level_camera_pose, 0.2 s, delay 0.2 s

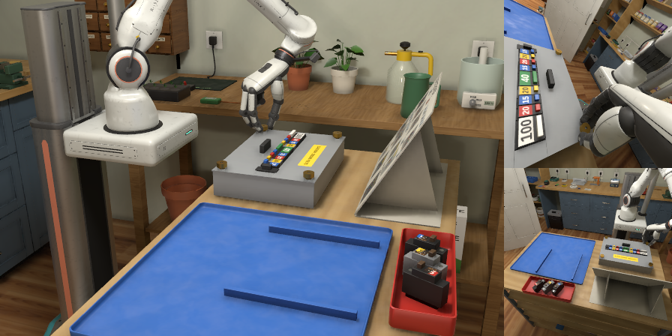R 27 505 1664, 0 100 -1, -91 0 -41, 17, tips 21 46 176, 33 85 178, 9 84 177, -14 58 81, -31 59 74. Base. Camera 599, -1 36 93, 100 2 0
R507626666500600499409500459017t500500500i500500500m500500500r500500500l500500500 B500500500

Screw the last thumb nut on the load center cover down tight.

R507626666500600500406500534002t502507498i500497499m500496499r500502498l500500499
